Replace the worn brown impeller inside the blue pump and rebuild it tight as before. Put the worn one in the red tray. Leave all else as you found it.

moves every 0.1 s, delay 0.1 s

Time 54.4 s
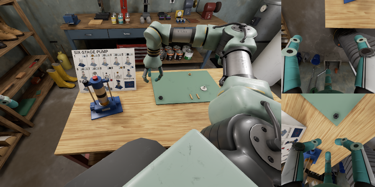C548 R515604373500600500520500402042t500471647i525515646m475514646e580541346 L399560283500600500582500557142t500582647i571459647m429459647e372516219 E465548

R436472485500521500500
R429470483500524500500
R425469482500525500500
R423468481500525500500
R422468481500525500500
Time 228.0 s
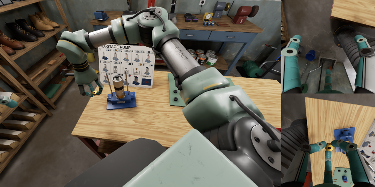C548 R444602345500600500548500588018t500486646i516509645m483510646e513531346 L399560283500600500582500557142t500582647i571459647m429459647e373516219 E465548

R525469528500479500500
R528473531500479500500
R531476535500478499500
R535477540500477499500
R538477543500476500500
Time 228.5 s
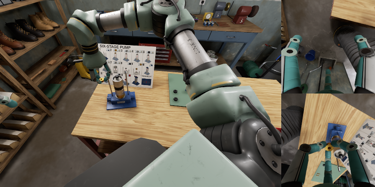C548 R454591357500600500521500598018t500486646i516509645m483510646e523523347 L399560283500600500582500557142t500582647i571459647m429459647e373516219 E465548

R537482542500479500500
R533489537500482500500
R525502528500485500500
R519514520500488500500
R511521512500491500500
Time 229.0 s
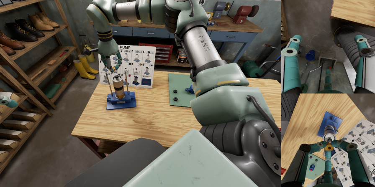C548 R466587372500600499495501600018t500486646i516509645m483510646e532521348 L399560283500600500582500557142t500582647i571459647m429459647e373516219 E465548

R507522506501493499500
R503515502
R502509499
hold
hold
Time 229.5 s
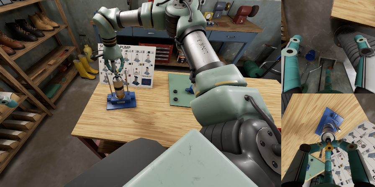C548 R469594374501600500487500599018t500486646i516509645m483510646e534525349 L399560283500600500582500557142t500582647i571459647m429459647e373516219 E465548

R501499499500500501500
hold
Ri482492490m520487488
R501498498
R500498496
